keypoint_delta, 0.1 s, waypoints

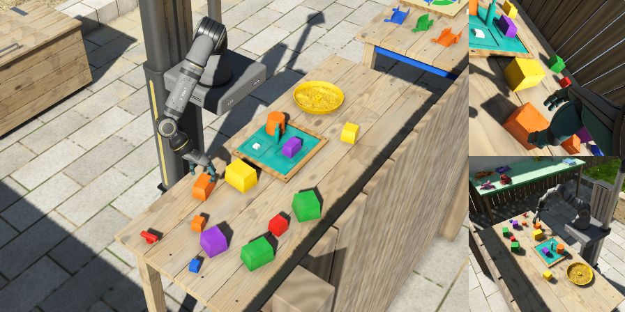R -124 1258 1228, 0 100 0, 92 0 -40, 53, tips 13 6 104, 18 72 105, 3 72 105. Base. Camera 1335, -1 69 72, 100 2 0

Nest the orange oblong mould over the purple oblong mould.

R501515500495500503503500499t500500500i500500500m500500500 B500501500
